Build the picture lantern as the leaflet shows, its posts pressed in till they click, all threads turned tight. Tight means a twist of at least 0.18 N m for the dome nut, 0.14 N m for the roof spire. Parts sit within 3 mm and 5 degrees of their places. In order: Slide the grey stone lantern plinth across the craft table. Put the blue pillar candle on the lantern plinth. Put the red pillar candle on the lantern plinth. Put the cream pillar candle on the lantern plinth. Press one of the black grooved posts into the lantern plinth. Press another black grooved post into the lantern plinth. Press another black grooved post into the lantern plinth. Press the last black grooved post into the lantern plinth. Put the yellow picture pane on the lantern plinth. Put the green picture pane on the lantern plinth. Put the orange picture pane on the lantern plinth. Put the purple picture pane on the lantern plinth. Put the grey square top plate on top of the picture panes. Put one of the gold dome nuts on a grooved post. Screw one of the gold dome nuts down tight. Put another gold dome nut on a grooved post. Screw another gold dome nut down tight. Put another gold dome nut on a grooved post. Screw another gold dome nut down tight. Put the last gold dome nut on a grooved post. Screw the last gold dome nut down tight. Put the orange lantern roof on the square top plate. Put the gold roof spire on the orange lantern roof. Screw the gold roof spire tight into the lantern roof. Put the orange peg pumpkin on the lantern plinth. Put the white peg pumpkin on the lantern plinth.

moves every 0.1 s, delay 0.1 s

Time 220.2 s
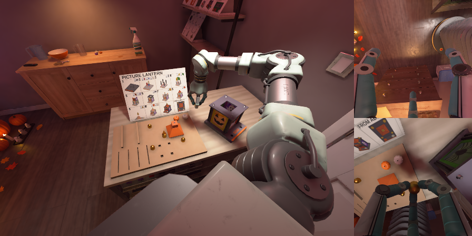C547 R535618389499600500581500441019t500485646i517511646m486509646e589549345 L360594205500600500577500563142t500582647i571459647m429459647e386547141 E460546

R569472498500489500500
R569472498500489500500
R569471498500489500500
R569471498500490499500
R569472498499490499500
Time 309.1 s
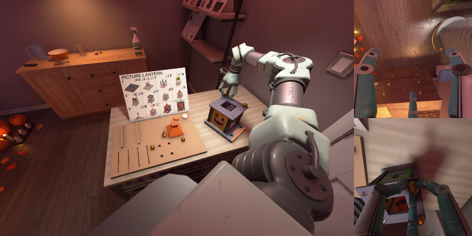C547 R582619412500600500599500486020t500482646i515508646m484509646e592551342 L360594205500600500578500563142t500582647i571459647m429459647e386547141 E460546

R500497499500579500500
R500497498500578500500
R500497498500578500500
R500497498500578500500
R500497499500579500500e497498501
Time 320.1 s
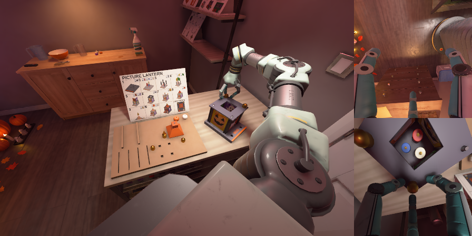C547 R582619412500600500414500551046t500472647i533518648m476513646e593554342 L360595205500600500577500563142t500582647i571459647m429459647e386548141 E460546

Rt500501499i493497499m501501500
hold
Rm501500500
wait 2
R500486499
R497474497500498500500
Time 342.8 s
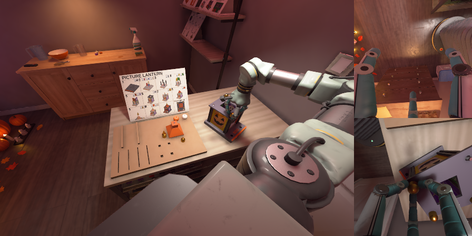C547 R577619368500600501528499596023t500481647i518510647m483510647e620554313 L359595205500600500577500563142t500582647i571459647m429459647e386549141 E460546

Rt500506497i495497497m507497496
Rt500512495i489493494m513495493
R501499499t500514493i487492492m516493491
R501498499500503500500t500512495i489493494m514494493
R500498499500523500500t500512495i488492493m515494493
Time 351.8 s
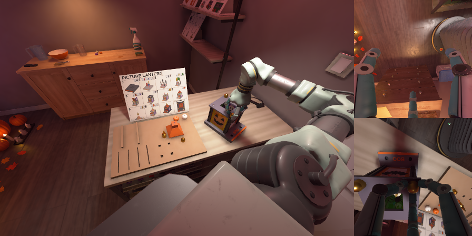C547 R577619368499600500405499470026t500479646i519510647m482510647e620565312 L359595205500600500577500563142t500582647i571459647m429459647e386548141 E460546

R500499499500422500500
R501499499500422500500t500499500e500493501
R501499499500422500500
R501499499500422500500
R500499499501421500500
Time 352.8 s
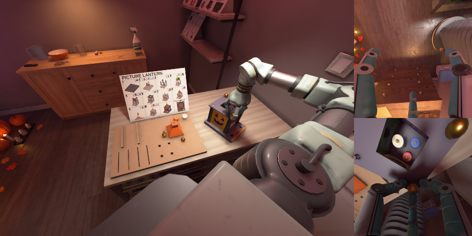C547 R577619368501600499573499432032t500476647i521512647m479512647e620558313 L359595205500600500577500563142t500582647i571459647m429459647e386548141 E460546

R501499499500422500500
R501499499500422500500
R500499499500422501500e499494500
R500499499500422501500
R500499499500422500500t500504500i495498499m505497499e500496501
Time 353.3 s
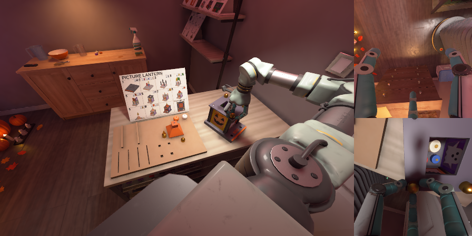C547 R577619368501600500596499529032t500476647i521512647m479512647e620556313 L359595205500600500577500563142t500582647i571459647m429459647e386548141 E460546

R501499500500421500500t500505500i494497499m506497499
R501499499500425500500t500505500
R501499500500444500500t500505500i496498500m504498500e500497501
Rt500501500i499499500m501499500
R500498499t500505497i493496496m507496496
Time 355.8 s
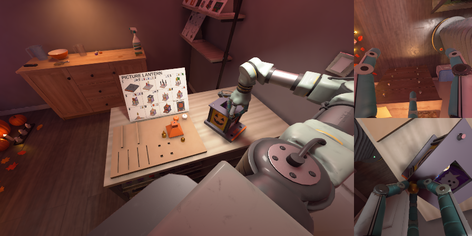C547 R577619368501600500573500568020t500482646i517508646m485509646e620555313 L359594205500600500578500563142t500582647i571459647m429459647e385548141 E460546

R499496499500579500500e499506501
R500496499500579500500e499506501
R500496499501578500500e500507499
R500496499501578500500
R500496499500578500500t500511495i483492491m514492492
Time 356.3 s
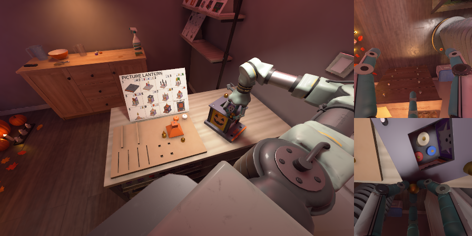C547 R577619368500600499596500471020t500483646i516508646m485509646e620558313 L359595205500600500577500563142t500582647i571459647m429459647e386547141 E460546

R500496499500579500500
R500496499500579500500e498507502
R500496498500579500500e498508502
R500496498500578500500e498509502
R500496498500578500500e499509500
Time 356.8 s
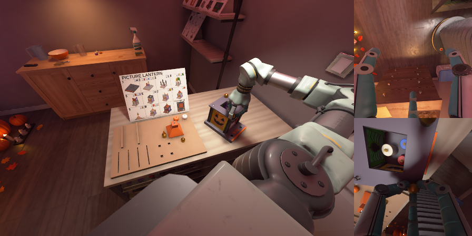C547 R577619368500600499523499403020t500482646i516509646m485509646e620560312 L359595205500600500577500563142t500582647i571459647m429459647e386547141 E460546

R500496498500578500500e499509500
R500496498500578500500e499509500
R500496498500578500500e499509500
R500496498500579500500e498507502
R500496498500579500500e497508503
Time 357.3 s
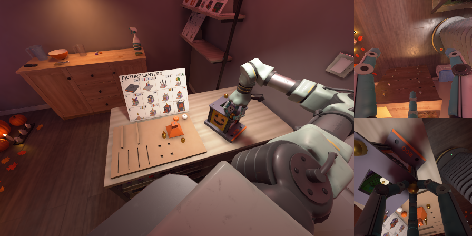C547 R577620368499600500428499431020t500482646i516509646m485509646e620564312 L359595205500600500577500563142t500582647i571459647m429459647e386547141 E460546

R500496498500579500500e498510501
R499496498500578500500e498510501
Rt500506498i491496496m507496497
R499496498500511500500t500499500i500499500m501500500
R499496498500468500500t500499500i501501500m499501500
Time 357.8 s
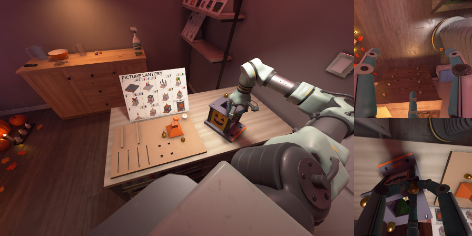C547 R577620368500600500403500525020t500482646i516509646m485508646e619568312 L359595205500600500577500563142t500582647i571459647m429459647e386547141 E460546

R499496498500441500500t500498500i502501500m498502500e501490501
R500497498500430500500t500497499i503502499m498502499e500491502
R500498499500427500500t500498499
R501499499500426500500i502501500
R501499499500426500500e499491503
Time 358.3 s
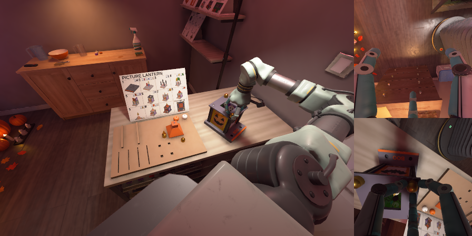C547 R577619368499600500407499465028t500478646i519511646m482510646e620565313 L359595205500600500577500563142t500582647i571459647m429459647e386547141 E460546

R501499499500426500500m499501500
R501498499500426500500t500499501m499501501
R500498499500425500500i500501501m498501501e500493501
R500498499500425500500
R500498499500425500500i500501500
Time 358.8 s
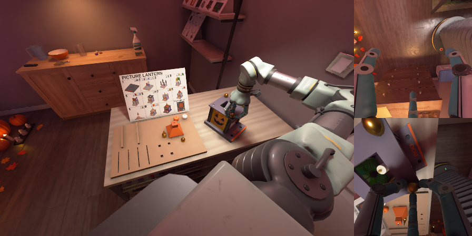C547 R577618368500600499478499402030t500477647i520511646m480512646e620561313 L359595205500600500577500563142t500582647i571459647m429459647e386548141 E460546

R500498499500426500500
R501499499500426500500e501494499
R501499499501426500500
R501499499500426501500
R501498499500426500500e500495500
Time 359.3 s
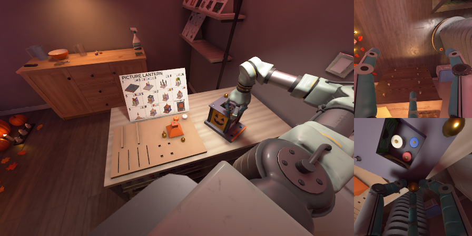C547 R577619368501600499570499428031t500476647i520512646m479512647e620559313 L359595205500600500577500563142t500582647i571459647m429459647e386547141 E460546

R501498499500426500500
R500498499500426500500
R500499499500426500500t500506500i496497500m504498500e500495501
R500499499500426500500
R500499500500437500500t500506500m504498500
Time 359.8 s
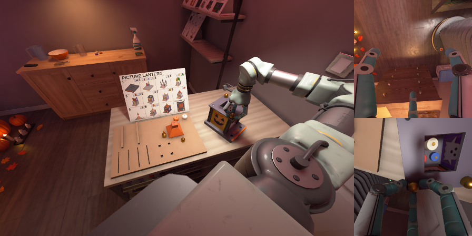C547 R577618368501600500598499519030t500477647i520512646m480512647e620556313 L359595205500600500577500563142t500582647i571459647m429459647e386547141 E460546

R501498499500458500500t500505500i500499500m504498500
Rt500503498i496498498m504498498
Rt500508496i490494495m510495495
Rt500509495i487493493m512494493
Rt500508496i488493494m511495494
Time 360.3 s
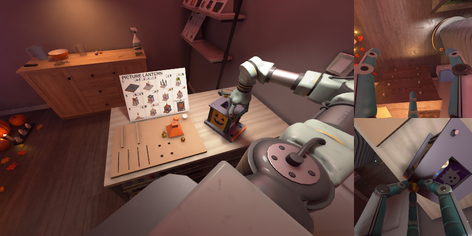C547 R577618368501600500573499568021t500483646i517510646m483509646e620554313 L359595205500600500577500563142t500582647i571459647m429459647e386548141 E460546

hold
Rt500508496m511495495
Ri488493494
R501500500m512495495
Rt500509496i487493494
Rm512495494
Rt500510495i486492493m513494493
Rt500511495i485491492m515493493
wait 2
R501500499500520500500
R501500499500541500500e500506500 Le499501500
R501500500500559500500
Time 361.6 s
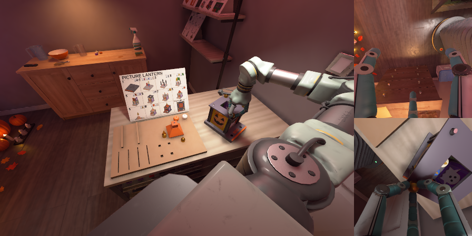C547 R577618368501600500578499563019t500484646i517508646m485509646e620554313 L359595205500600500577500563142t500582647i571459647m429459647e386548142 E460546

R501500500500566501500
R501501500500568500500i483493491m514493492
R501501499500568500500e499507500
R502501499500569500500
R502501499500569500500
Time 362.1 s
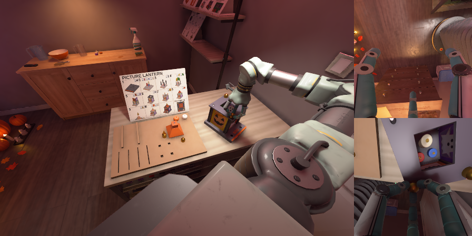C547 R577618369501600500598499481019t500484646i517508646m485509645e620557313 L359595205500600500578500563142t500582647i571459647m429459647e386548141 E460546

R502501499500569500500
R502501499500569500500e500506499
R502501499500569500500
R502501499500568500500
R501501498500562500500e499509500
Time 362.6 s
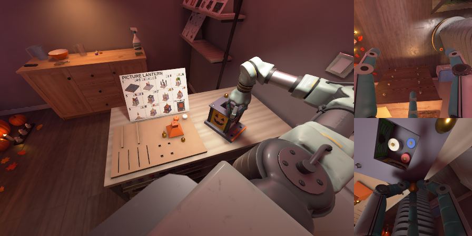C547 R577618369500600500545500411019t500484646i516508646m485509645e620559313 L359595205500600500577500563142t500582647i571459647m429459647e386548141 E460546

R501501498500556500500
R501501498500550500500
R501501498499548500500
R501501498499546500500
R501501498499546500500
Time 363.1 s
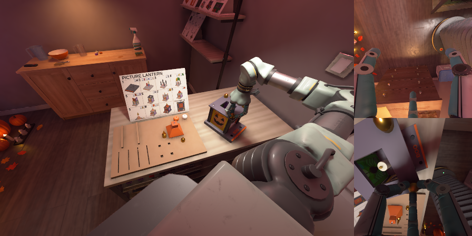C547 R577619369500600500474500403019t500484646i516508646m485509645e620562313 L359595205500600500577500563142t500582647i571459647m429459647e386548141 E460546

R501501498500546500500e500507499
R501501498500546500500
R501501498500546500500
R500501498500546500500i483494491m513492493
R500501498499546500500e500507499
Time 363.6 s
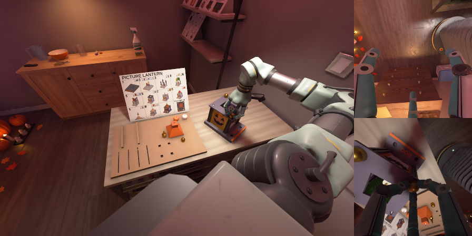C547 R577619369500600500424500436019t500484646i517508646m485509645e620563313 L359595205500600500578500563142t500582647i571459647m429459647e386548141 E460546

R500500498499545500500
R500500498499537501500
R500500498500528500500t501512494i481497492m511489493
R500499499500493500500
Rt501512495i480500492m509487494
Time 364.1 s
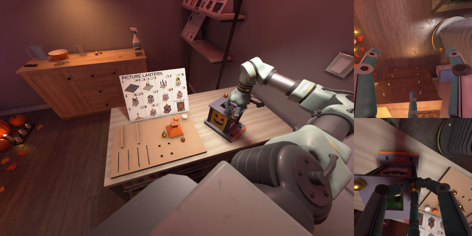C547 R577619369500600500402500481019t500484646i518505645m487512645e619565313 L359595205500600500577500563142t500582647i571459647m429459647e386548141 E460546

hold
hold
Rt501511494m512488492
Rt501508496i489497495m508492495
R500500500t500502499i497499499m502498499
R500501500500495500500t500499500i501500500m499501500
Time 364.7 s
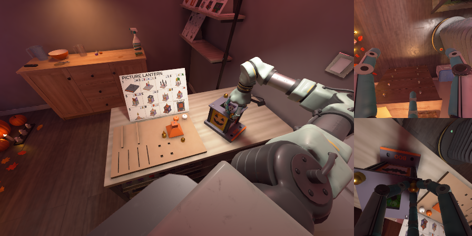C547 R577619369500600500406500466019t500484646i516508646m485510646e620564313 L359595205500600500578500563142t500582647i571459647m429459647e386548142 E460546

R500501500500479500500t500498500i502501500m498501500
R500501500500463500500t500497500i503502500m497502500e501498499
R500500499500450500500t500497500m497502500
R501499499500450500500t500497500i502502500
R501499499500464500500t500499500m499500500
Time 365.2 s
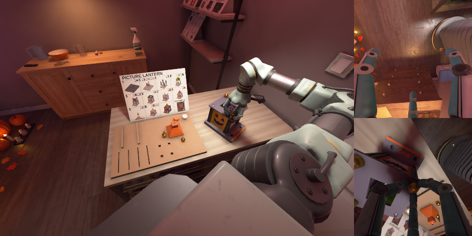C547 R577619369500600500424500435027t500479646i520510646m481512646e620564313 L359595205500600500577500563142t500582647i571459647m429459647e386548141 E460546

Rt500498500i500501500
R500499499500492500500t500498500m499500500
Rt500504501i497499501m503498501
Rt500504501
Rt500505500i496499500
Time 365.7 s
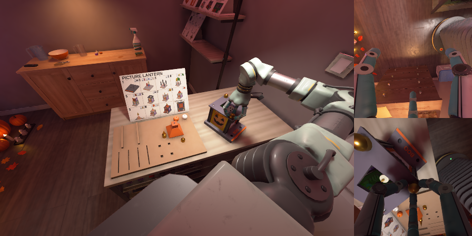C547 R577619369500600500443500418027t500479647i520511646m481512646e620562313 L359595205500600500577500563142t500582647i571459647m429459647e386548141 E460546

Rt500505500i495498500m504497500
Rt500503499i497499499m502498499
Rt500507497i491495496m509494496
Rt500512494i485492492m515491492
Rt500514493i483490490m517490490
Rt500512494i484491492m516491491
Rt500509496i489494494m511493494
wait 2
R500498499500506501500t500511495i486492493m514492492
R500499499500512501500t500517491i479488487m521487486
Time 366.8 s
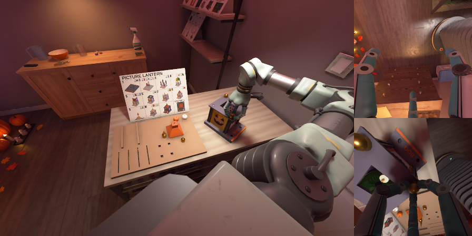C547 R577620369500600500443500418021t500483647i517509646m484510647e620562313 L359595205500600500577500563142t500582647i571459647m429459647e386548141 E460546

R500499498501519500500t500519490i476487486m523486485
R500498498501523500500i475488485e500506499
R500498498500526500500t500521488i472487482m525484482
R500498498500528500500t500523486i469487479m527481479
R500498498500528500500t500526484i466487476m529479476
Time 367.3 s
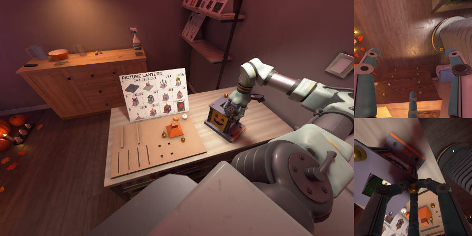C547 R577620369500600500426500433019t500484646i518506646m486511646e620564312 L359595205500600500577500563142t500582647i571459647m429459647e386548141 E460546

R500498498500529500500i465488476m527478477
R500497498500528500500i465490477m526476477
R500496498500528500500i464491477
R500496498500523500500i464493478m524474478
R500496498500517500500i464494477m523473477e499504501
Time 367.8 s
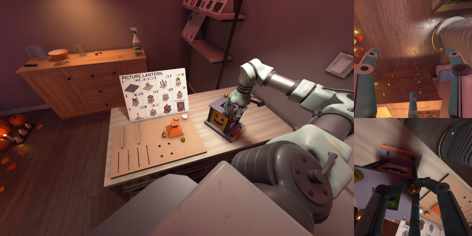C547 R577620368500600500407500464018t500485646i518503645m489514645e620564312 L359595205500600500577500563142t500582647i571459647m429459647e386548141 E460546

R499496498500513500500i463495477m523472477
R500498498500500500500
Rt501525484i463496477m522471477
hold
Rt501525485i463497478m522470477
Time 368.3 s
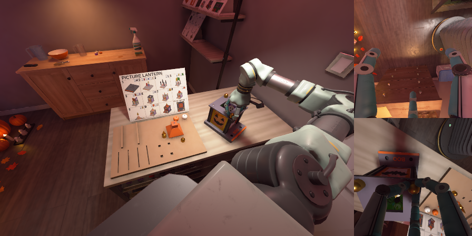C547 R577620368500600500403500476018t500485646i518503645m489513645e619565312 L359595205500600500578500563142t500582647i571459647m429459647e386548141 E460546

hold
Rt501523486i465495479m523473478
R500497499t500511495i484496493m512489493
R500495499t500499500i500500501m500500501
Rt500498500i501501500m499501500
Rt500498499i502502499m497501499
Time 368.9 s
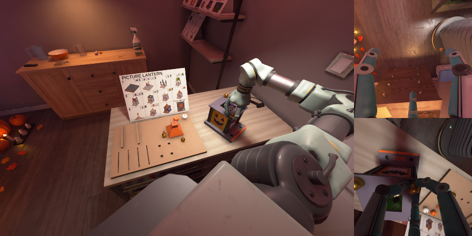C547 R577620369500600500403500474020t500484646i519503646m488514646e620565312 L359595205500600500577500563142t500582647i571459647m429459647e386548141 E460546

Rt500498499i502503499m497501499
Rt500492500i505506500m492501500
Rt500491500i504508501m492500501
Rt500494500i502506501m493499501
Rt500501500i498504501m498497501
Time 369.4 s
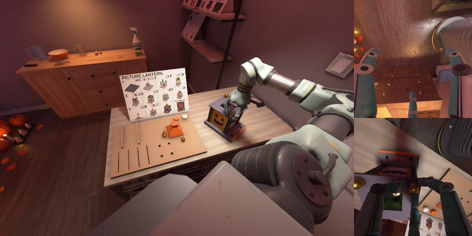C547 R577619369500600500403500475034t500475646i524509646m481515646e620565313 L359595205500600500577500563142t500582647i571459647m429459647e386548141 E460546

R500498499t500502500i497501500m501497500
R500497499500499500500t500499500i500501500m500499500
R500496499500486500500t500501500i497499499m503498499
R501497499500467500500t500507498i492495497m509495496
R501498499500450500500t500500501i501500500m500499500
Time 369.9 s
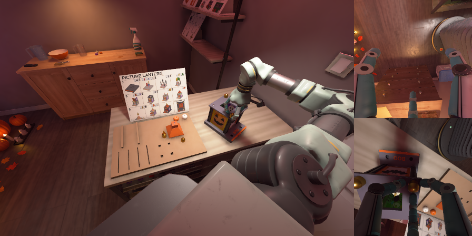C547 R577619369500600500404500473035t500474646i522513646m479513646e620565313 L359595205500600500577500563142t500582647i571459647m429459647e386548141 E460546

R501499499500441500500t500503499i495497499m505497499
R500499499500451500500t500498501i503502502m496502502
R500499499500469500500
Rm496502501
Rt500500501i500500501m500500501
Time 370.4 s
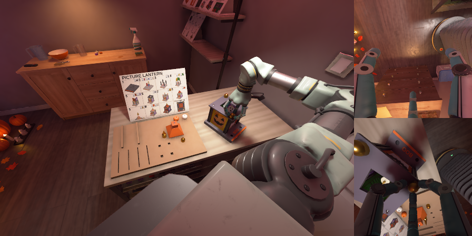C547 R577619369500600500438500421029t500477646i519511646m481511646e620561313 L359595205500600500577500563142t500582647i571459647m429459647e386548141 E460546

Rt500504500i496498500m503498500
Rm504498500
Rt500505500i495497500m505497500
Rt500504500i496497500m504498500
Rt500504500i500500499m500501500
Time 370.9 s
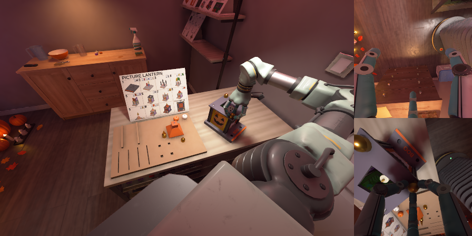C547 R577619369500600500441500419023t500481646i517510647m483510647e620561313 L359595205500600500577500563142t500582647i571459647m429459647e386548141 E460546

Rt500503498i495497497m505497497
Rt500507496i489494494m511494494
Rt500512494i483490491m517490491
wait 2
R501499499501505500500
R501500499501511500500t500518491i476487485m524487485
R501501499500518500500t500524486i469483477m531483477e500506499
